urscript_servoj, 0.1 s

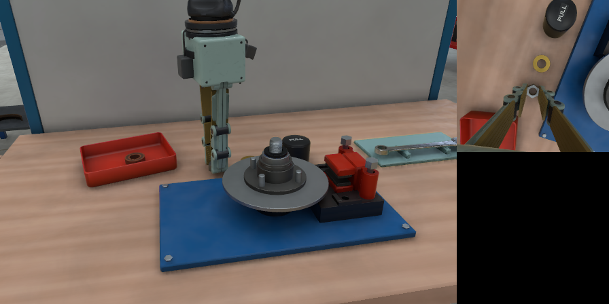R joints 26 51 88 1 41 -128, 817 -383 29, 0 1 -100, -98 -20 0, 28. Torso joints 145. Camera 144 -305 372, 89 -14 -44, -16 -99 -3
servoj([0.4558, 0.8936, 1.5396, 0.0102, 0.7079, -2.2332])
rq_move(214)
set_torso([0.145])

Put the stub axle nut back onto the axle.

servoj([0.4559, 0.8867, 1.5391, 0.0104, 0.7152, -2.2334])
rq_move(255)
